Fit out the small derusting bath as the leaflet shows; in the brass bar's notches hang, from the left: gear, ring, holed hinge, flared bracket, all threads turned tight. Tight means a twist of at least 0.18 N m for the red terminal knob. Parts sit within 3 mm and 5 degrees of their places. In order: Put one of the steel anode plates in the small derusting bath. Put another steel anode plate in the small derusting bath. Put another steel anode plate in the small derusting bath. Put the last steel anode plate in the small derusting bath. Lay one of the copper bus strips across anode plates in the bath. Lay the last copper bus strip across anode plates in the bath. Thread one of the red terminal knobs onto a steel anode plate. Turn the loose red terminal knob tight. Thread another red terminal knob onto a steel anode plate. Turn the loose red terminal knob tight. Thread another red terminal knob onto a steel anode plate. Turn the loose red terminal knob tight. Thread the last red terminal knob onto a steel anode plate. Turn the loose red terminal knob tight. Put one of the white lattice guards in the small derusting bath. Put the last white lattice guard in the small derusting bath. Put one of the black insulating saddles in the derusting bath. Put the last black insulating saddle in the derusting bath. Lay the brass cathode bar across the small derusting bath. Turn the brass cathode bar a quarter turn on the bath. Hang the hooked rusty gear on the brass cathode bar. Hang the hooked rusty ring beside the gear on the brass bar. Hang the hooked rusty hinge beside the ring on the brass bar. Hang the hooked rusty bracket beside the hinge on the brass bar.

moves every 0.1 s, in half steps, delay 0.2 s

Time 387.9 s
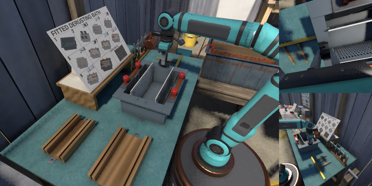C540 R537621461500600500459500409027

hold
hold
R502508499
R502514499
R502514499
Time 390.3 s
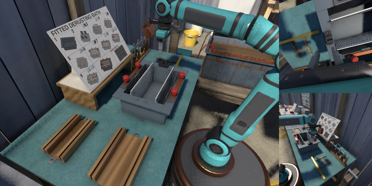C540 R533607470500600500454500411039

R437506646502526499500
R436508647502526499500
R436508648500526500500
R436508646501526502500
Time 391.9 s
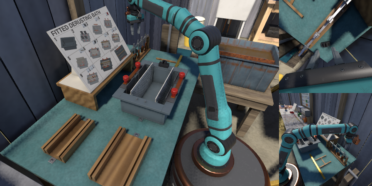C540 R495618555500600499416499446039

R493604515
R497594505
R500578500
R501552498
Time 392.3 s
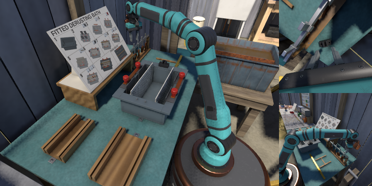C540 R492633560500600500414500449039

hold
hold
hold
hold
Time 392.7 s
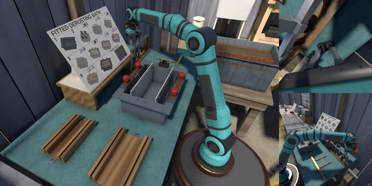C540 R492642560500600500414500449039

hold
hold
R500496496
hold
hold
R500496496
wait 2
R502506497
R502518497
R502534497500498500500
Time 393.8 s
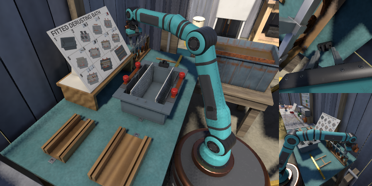C540 R492642560500600500414500449039

R501544498
R501542498
R501534498
hold
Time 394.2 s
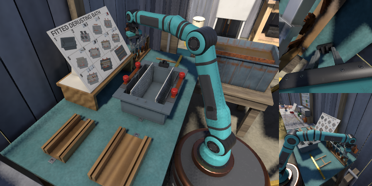C540 R492647560500600500414500449039

hold
hold
hold
R502498497502500501460
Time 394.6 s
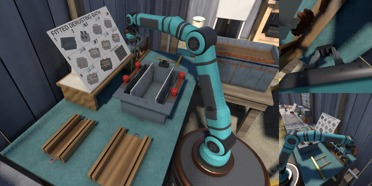C540 R493651560500600500414500449039

hold
hold
hold
hold
hold
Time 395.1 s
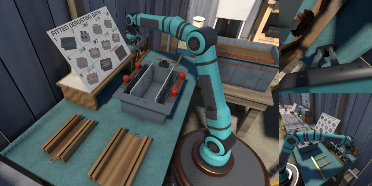C540 R493651560500600500414500449023

R501478498
R501454498
R501414498
R499382497
R499358497
R501348494500498500500
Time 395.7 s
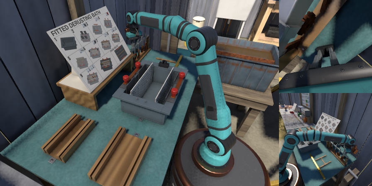C540 R493646560500600500414500449023

R510346480498494499500
R518352462498486499500
R530370434500476500500
R544394407500466500500
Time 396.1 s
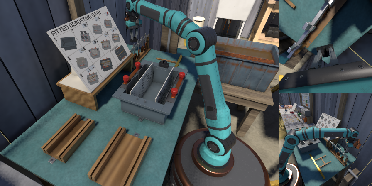C540 R493625559500600500415500448023

R554428384500456500500
R562456369500452500500
R566480362500448500500
R566492358500446500500
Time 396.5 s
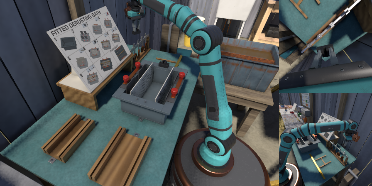C540 R498608548500600500423500436023

R563498355500446500500
R558500354500444500500
R549502351500444500500
R541502347498444501500
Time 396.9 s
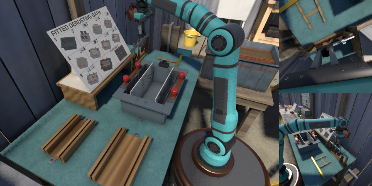C540 R508606528500600501444501417023

R527502345498444501500
R518502344498444501500
R508502345500444500500
R499502344500446500500
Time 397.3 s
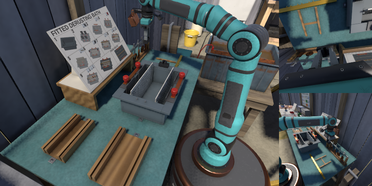C540 R514606505500600501470501405023

R492500343498446500500
R487500343498446500500
R484500344498446500500
R483502343498446500500
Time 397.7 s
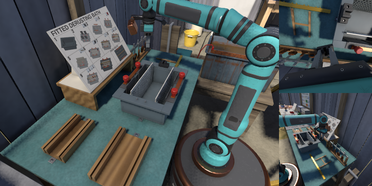C540 R515607482500600501499501400023

R485502345498446500500
R485502344498446500500
R484502344498446501500
R485500343497446501500
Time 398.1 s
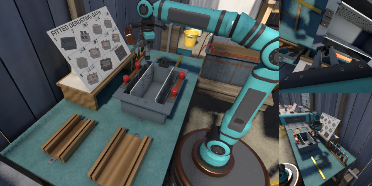C540 R512608459500600501527501404023

R484500344497446501500
R484502344497446501500
R485502344497446501500
R485502342499446502500
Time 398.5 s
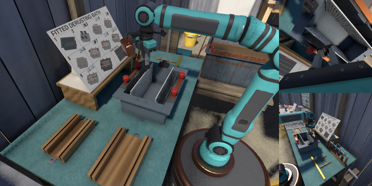C540 R510608435500600501553501415023

R485502342499446502500
R484502345499446501500
R485506350497448500500
R486514363497452500500
